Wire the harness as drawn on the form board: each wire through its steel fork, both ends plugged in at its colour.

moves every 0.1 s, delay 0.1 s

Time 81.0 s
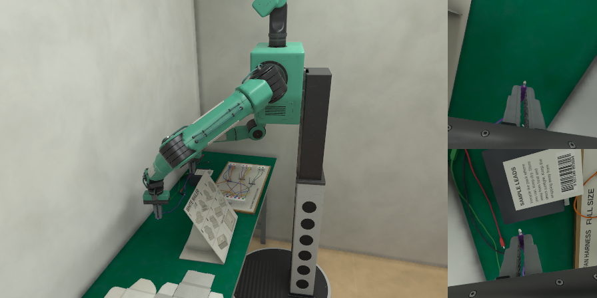C524 R454725672500600500597500476006e547666682 L423725563499600496400500504006e459615500

R531484543 L518484544499502500500e490501524
R531485542 L518484544499503500500e490501525
R531485542500501500500 L518484543499503500500e491502526
R532485542 L519485543499502500500e491502528
R532485541501501500500 L521485543499502500500
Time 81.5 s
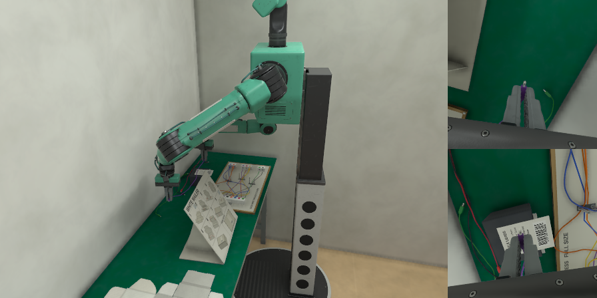C524 R471717694500600500597500475006e564664696 L432717587499600494400500508006e454615513

R533486541 L522486542498503500500
R535488540500501500500 L523488541498503500500
R536489539e531487519 L525489539499503500500
R537491538500501499500e531486516 L528491537499503500500
R539493537e532484515 L530493536498504500500
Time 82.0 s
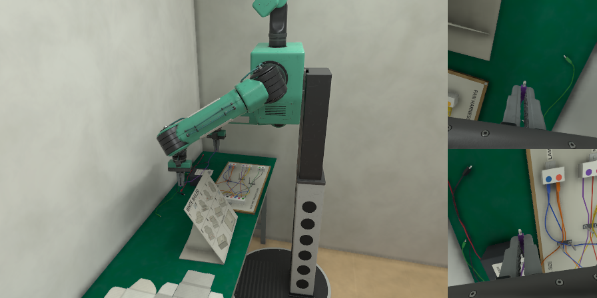C524 R490711716500600500596500473006e582656707 L445711609499600491401500514006e452617529

R541496534500502500500 L534497533498504501500
R543500531 L538500530498504501500
R545505526501502500500 L543505523498505500500e506510530
R546511520 L547510516498505500500
R544517511501501500500e533489491 L549517506497505501500
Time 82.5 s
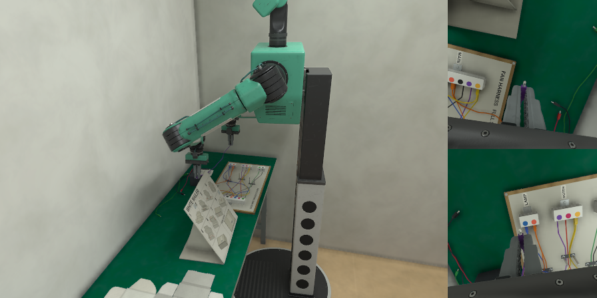C524 R513713732500600500596500470006e603647711 L467713624497599487403500522006e455622546

R542521504500502500500e529492486 L549522499497505501500
R540523499e526493485 L548524495498505500500
R538524498501501500500 L547523493498505500500
R534522498501501500500 L542521493498504501500
R529518499500502500500 L536518494498504501500
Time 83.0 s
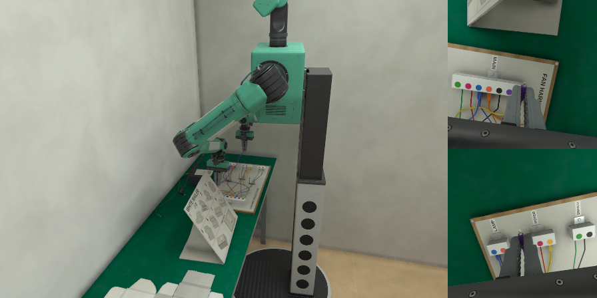C524 R534725732500600500595500468006e617642703 L492725622494598483405499531006e464633552

R521513499 L526513495
R513507499 L516508497499501500500
R505502499 L507503498500501500500
hold
hold
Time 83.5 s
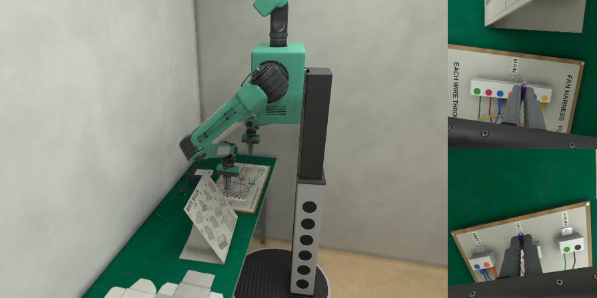C524 R540730732500600500594500467006e621641701 L499729621493598482406499534006e467636554

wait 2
R501499499
R501499498 L500500498
R501499497 L500501497
R501499497
hold
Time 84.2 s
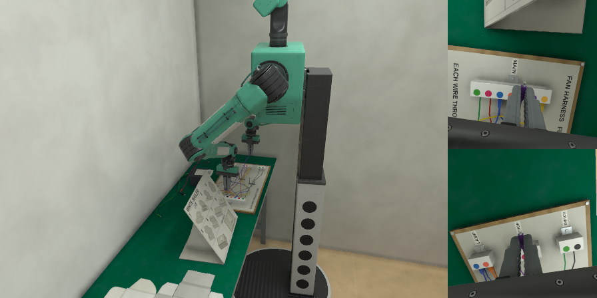C524 R540730732500600500594500467006e621641701 L499729620493598482406500534006e467637553

hold
R500502499 L501502499
R500507499 L501507499
R501513500e494507496 L501513499e504503506
R501518500 L500518499499500500500
R501521500 L500520499
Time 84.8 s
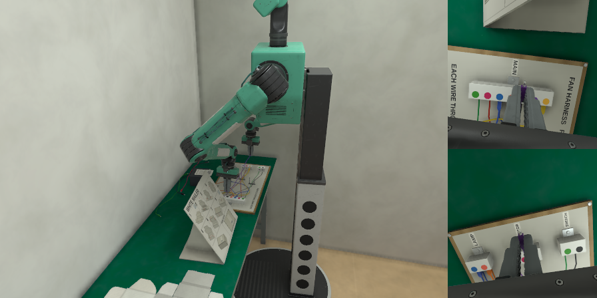C524 R540734732500600500594500467006e619644699 L499734620493598481406500534006e469638555

R501520500 L501520499
R500514500 L501515499
R499509498 L500509499501500500500
R498504494 L499504503502500500500
R495500489 L500501507503499499500
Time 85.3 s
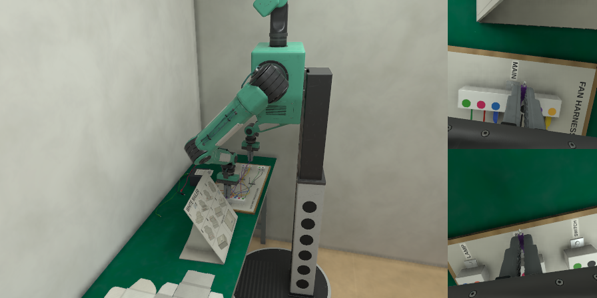C524 R540743732500600500594500467006e616646699 L499742620493598481406500534006e473641556

R488499480500499500500 L500499514504499498500
R482499471500498500500e492511488 L498499521506498498500
R479499465500497500500e490513485 L498499526508498498500
R478499463500497500500e490513485 L498499526509498498500
R480499467500498500500 L498500523508498498500
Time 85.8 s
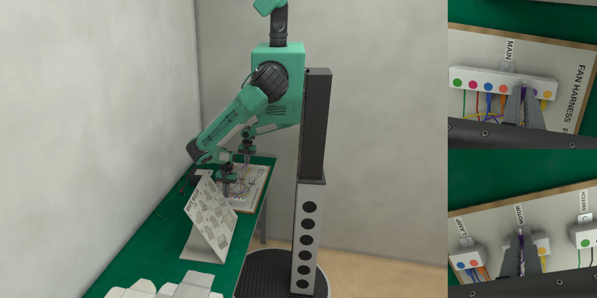C524 R531743718500600500595500470006e612651692 L498742631497600491405500531006e474642559

R485500473500498500500 L498501519507498498500
R491504484 L499505511
R496508494 L499510503502499500500
R500510499 L500511499
R501508501 L500510497
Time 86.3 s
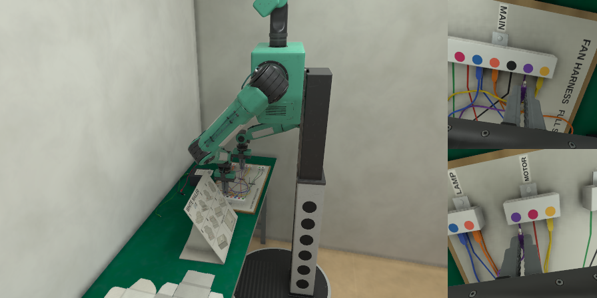C524 R525745709500600500596500472006e608655690 L497745637500600499404500529006e477644560

R501504501 L500506497
hold
hold
hold
R501499502 L499499497
R502499506501500500500 L498499494
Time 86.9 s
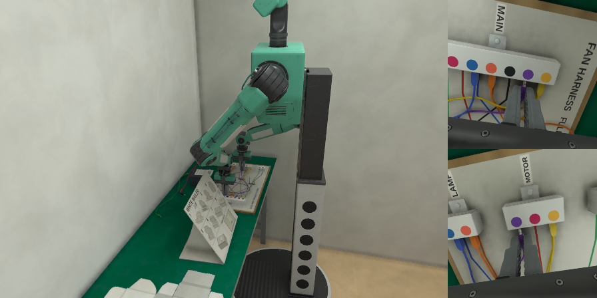C524 R525747710500600500596500472006e607655690 L497748637500600499404500529006e477645560

R502499508 L498499491e495496495
R503499509502500500500 L498499489
R504499512 L497500487498500500500
R505500515 L496501484
L496501484
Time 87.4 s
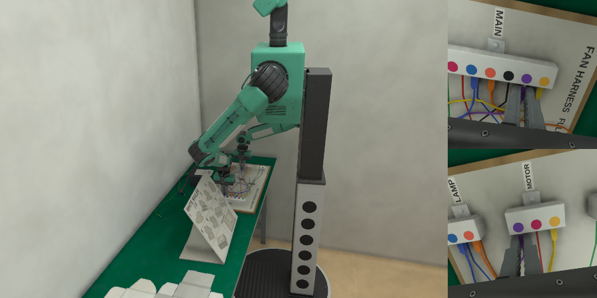C524 R526747713500600500596500472006e608654692 L497747636501600503404500529006e476644557

hold
hold
L497501487
L497500489
L500499496497500501500
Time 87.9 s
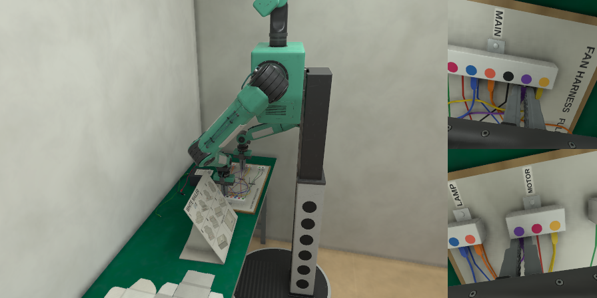C524 R526747713499600500596500472006e608654692 L496748634500600501404500529006e476644557

R503500509503500499500 L502499503
L502498505499500500500
L503498507
L502498505
L501498502
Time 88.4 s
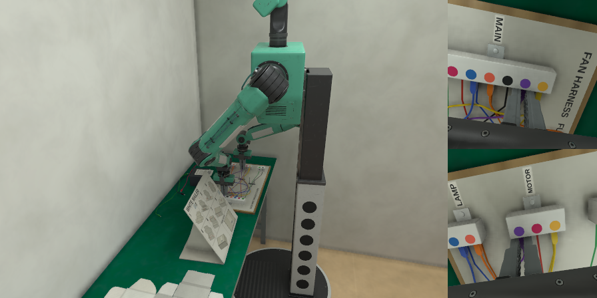C524 R526747713500600500596500472006e607654692 L496748634500600498404501529006e477644559

L500498498501500500500
L499498494
L499498492499500501500
L498498490497500501500
L498499490
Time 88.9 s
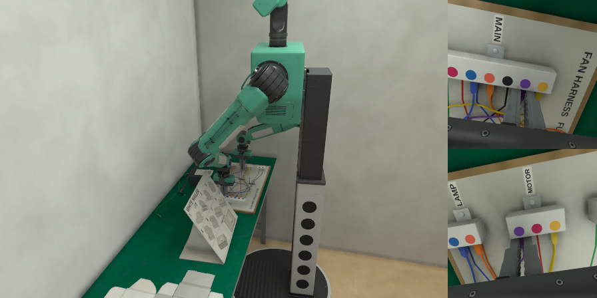C524 R526747713500600500596500472006e608654692 L496748634500600501404500529006e476644557

hold
hold
R503500507 L499499492
R502500505 L499499495
R502500502e499503496 L500499497
R501500500502500500510 L500498499498500501510
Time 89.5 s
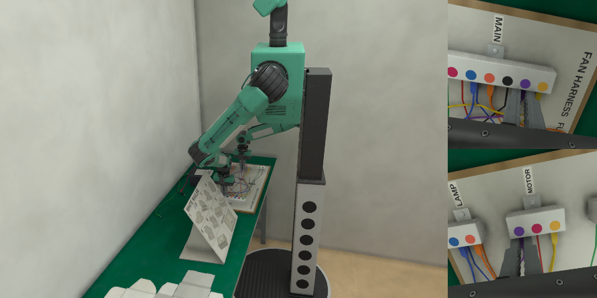C524 R526747713500600501596500472006e608654691 L496748634500600500404500529006e476644557

R501500500502500500507 L501498499499500501507
hold
hold
hold
hold
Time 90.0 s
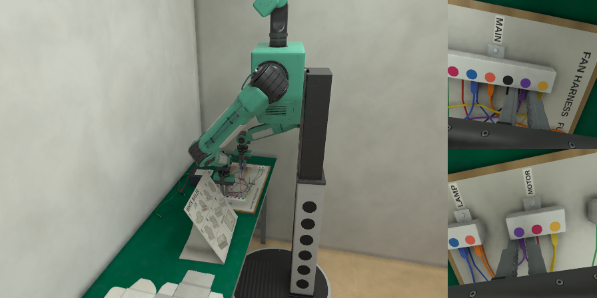C524 R526747713500600503596501472013e608655690 L496747634499600498404500529013e476644558

R500498499 L500499499
R500493499 L500494499
R501487499 L500487499
R500477499 L500477499e488489497
R498469499500499500500 L498468499e483485495
R490469500501496499500 L489466499500499500500e482484493
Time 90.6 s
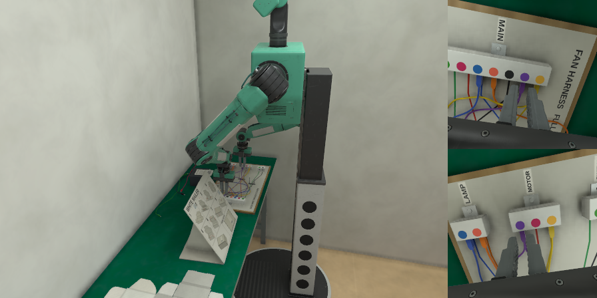C524 R525737713500600503596501473013e610652692 L495736634499600498404500529013e471640556

R480475501503493499500 L479469499500498499500e482483492
R468482501504489499500 L466473501500497499500
R460488502505485499500 L456476500500497500500
R455490503507484500500e463510516 L453479499501496500500
R454491503507483500500e461509513 L455482499501496500500
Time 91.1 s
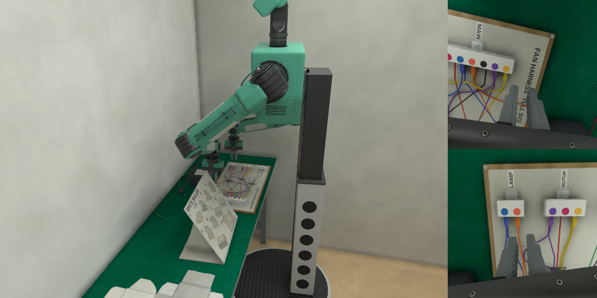C524 R507730715500599511600500494013e598655701 L477724635500600499403500524013e462631552

R453491502507483500500e459507513 L460486497501496500500
R453491503507483501503e459505513 L466489496501496500503
R452491503507483502500e461504511 L471495494500496500500
R453491502506483502500e461502510 L476498492500496500500
R456491502506484502500e464500508 L480500492501497501500
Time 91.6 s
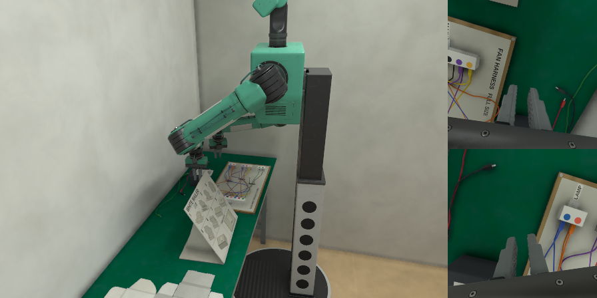C524 R479725717493597523596500529016e577657707 L457720632501600500401501516016e458626548

R462492502505486502500e470499506 L484501493501497501500
R473494501504490502500 L489501495
R484496501502494501500 L494500496500498500500
R494497500501497501500 L498499497500499500500
R499498499
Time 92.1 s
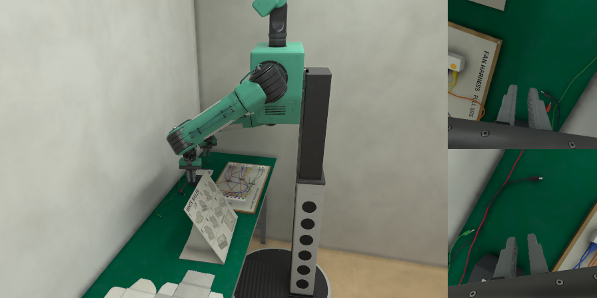C524 R468723718487596527591500542016e567657710 L452721631500600500401500512016e457625546

hold
hold
B500499499
B502491491
B506477478
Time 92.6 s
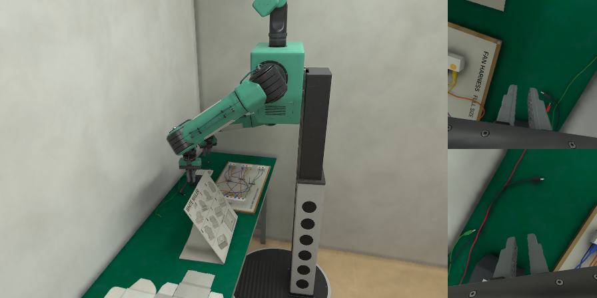C524 R469723720487595527591500541016e568657711 L453721632500600501401500514016e457625549

L501500503 B508465467
B508462465
B507470472
B504485485
hold
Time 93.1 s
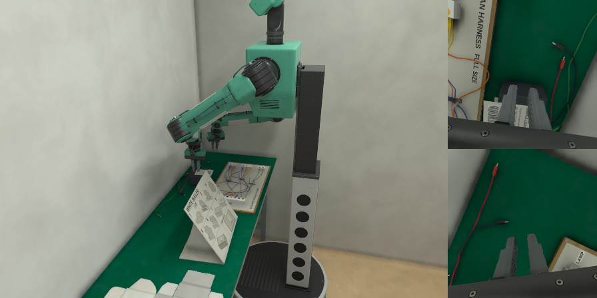C524 R482725748490596527595501532016e580657727 L457721663500600499403500524016e452625577

hold
hold
hold
hold
hold
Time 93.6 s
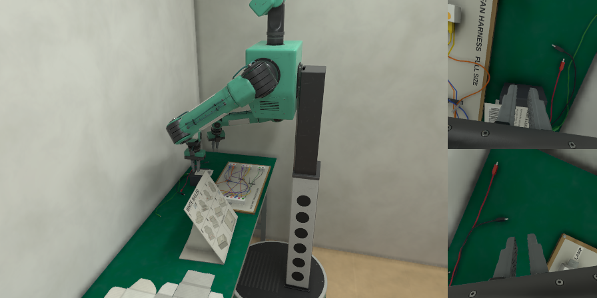C524 R482724745490595528595500532016e579657726 L457721660500600500403500524016e453625576

hold
hold
hold
R498500503501499500503 L498500499
R495501509501498501512 L494502500501500500500
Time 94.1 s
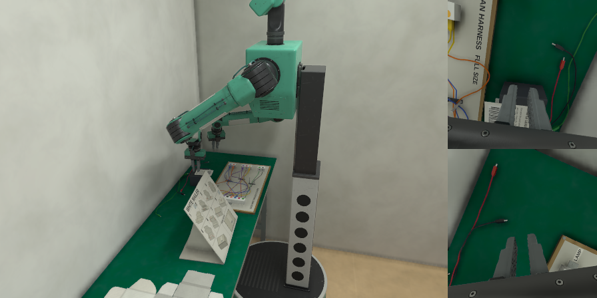C524 R482723745490595528595500532019e579657726 L456721660500600500403500524016e453625576

R489502516502496501500 L488505500
R483503521504493501509 L481507499502499500497
R477505528506491502500 L475510498503499499500
R474506533506490503500 L471512497504499499500
R473506535506490503500 L470513498504499500500
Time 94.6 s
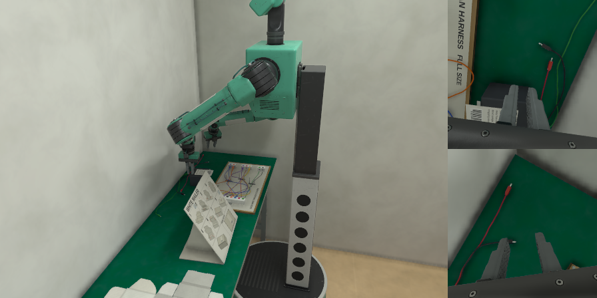C524 R471727759483593534589500545037e571654731 L445726660501600504403500522013e454627576

R474507534506490503500 L471513499503499500500
R479511527505492503500 L476515499503499500500
R486515519503494503503e481500497 L484518498502499500500
R493520509 L492522499
R498522502501499501500 L497523499
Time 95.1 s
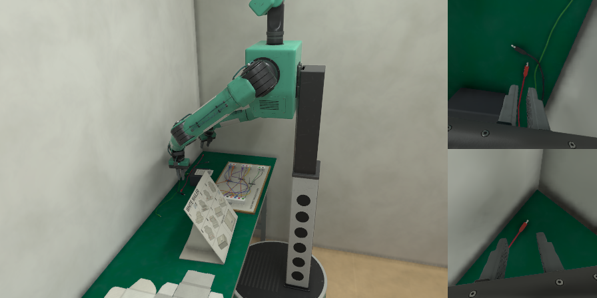C524 R461736773475589537583500556040e561653733 L434737660502600508402500521013e458631580

R500517500 L500519499
R500511499 L500511499
R501505499 L501505499
L501501498
hold
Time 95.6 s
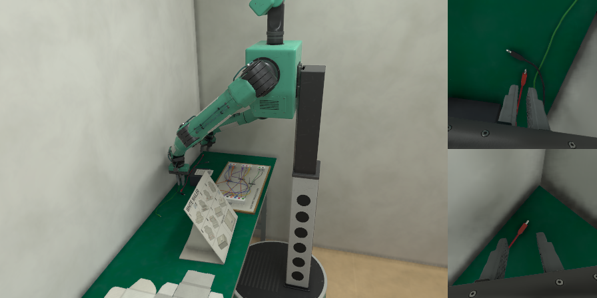C524 R461741773474589538583500556040e558654731 L434742660502600508402500521013e462634584

hold
hold
hold
R501498500
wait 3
R499501501 L501502499
R497505504 L501506499
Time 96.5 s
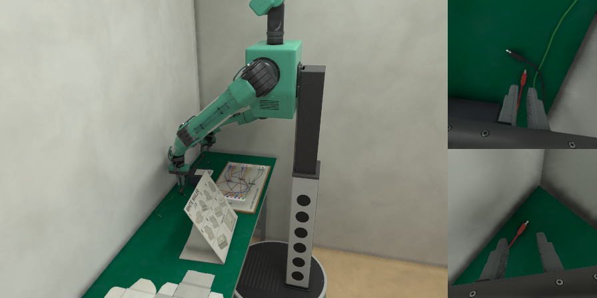C524 R461741773474589538583500556040e558653731 L433742660502600508402500521013e462634584

R494511507 L501511500
R492515509 L500515501501499500500
R495516507500501500500 L500517500
R498514504 L501515499
R499511500 L501511499500500500500
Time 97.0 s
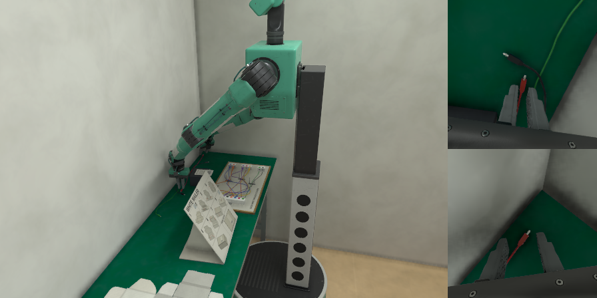C524 R458749777475589538583500555040e548653729 L433750660502600509402500520013e469638591

R501507499 L502508499
R501502499 L501503499
R501500499
hold
R500500499500500499479 L501502498500500500495
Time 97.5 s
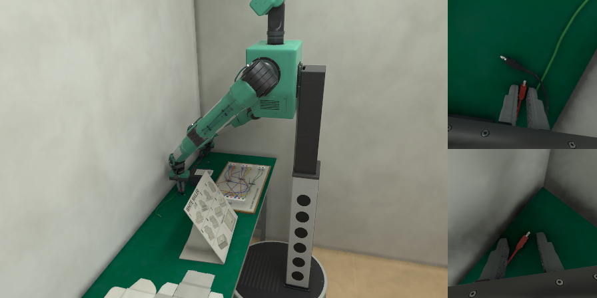C524 R458752777475589538583500555040e546653728 L433752661502600509402500520013e471638595

hold
hold
hold
hold
R501500499500500500481
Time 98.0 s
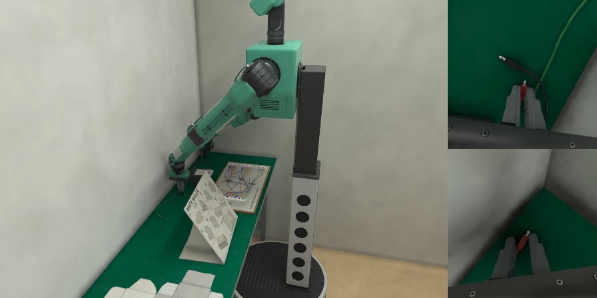C524 R458752777475589538583500555019e545653728 L433752661502600508402500520007e472638595

hold
R501500500
hold
hold
hold
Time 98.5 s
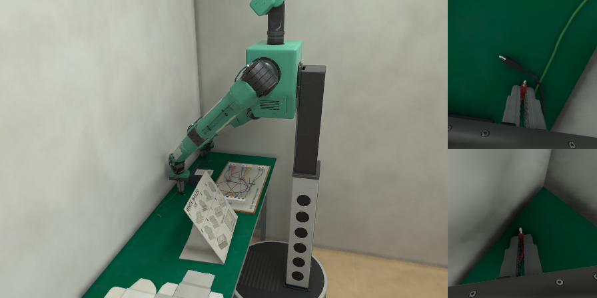C524 R458751777475589538583500555006e545653728 L433752661502600508402500520007e472638595

hold
hold
hold
hold
hold
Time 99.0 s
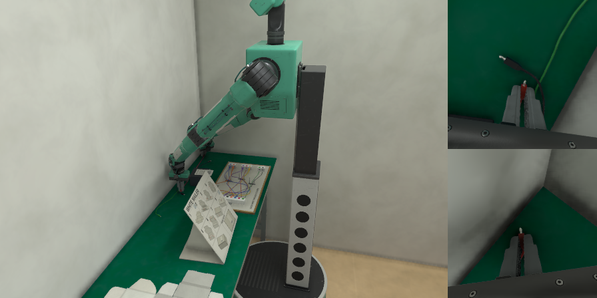C524 R458751777475589538583500555006e545653728 L433752661502600508402500520007e472638595

hold
hold
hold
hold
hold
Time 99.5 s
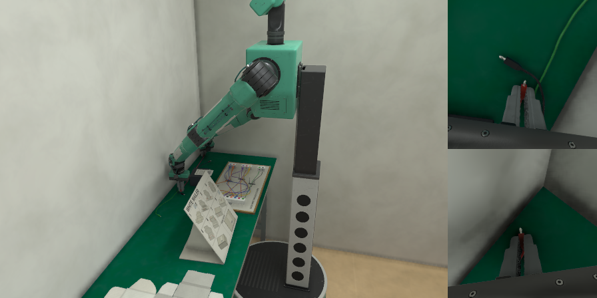C524 R458751777475589538583500555006e545653728 L433752661502600508402500520007e472638595

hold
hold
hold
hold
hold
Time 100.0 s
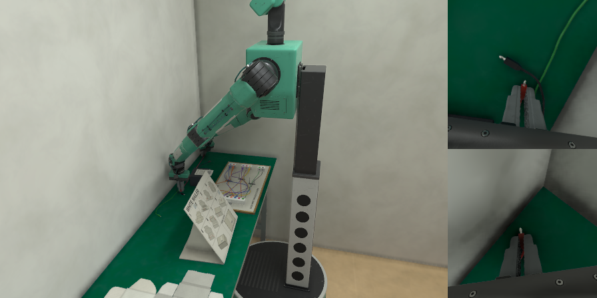C524 R458751777475589538583500555006e545653728 L433752661502600508402500520007e472638595

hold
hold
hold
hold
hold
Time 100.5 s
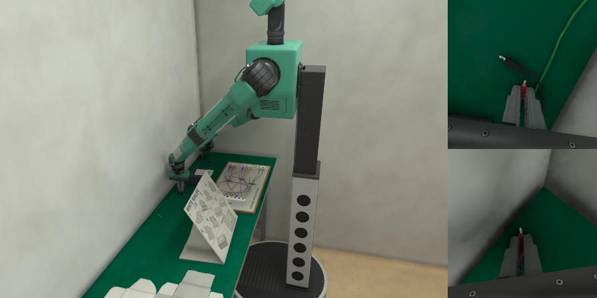C524 R458751777475589538583500555006e545653728 L433752661502600508402500520007e472638595

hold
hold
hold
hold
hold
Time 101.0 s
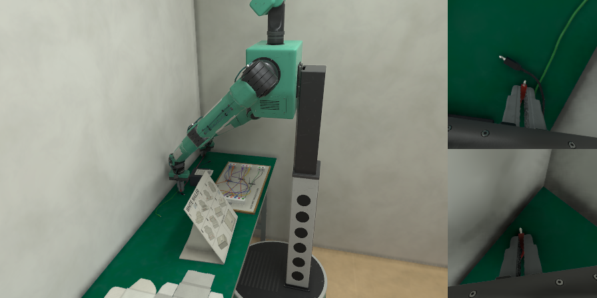C524 R458751777475589538583500555006e545653728 L433752661502600508402500520007e472638595

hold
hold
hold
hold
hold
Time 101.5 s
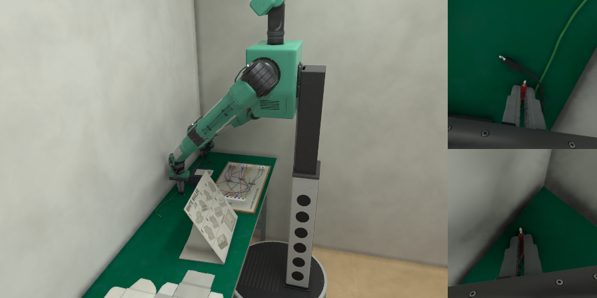C524 R458751777475589538583500555006e545653728 L433752661502600508402500520007e472638595

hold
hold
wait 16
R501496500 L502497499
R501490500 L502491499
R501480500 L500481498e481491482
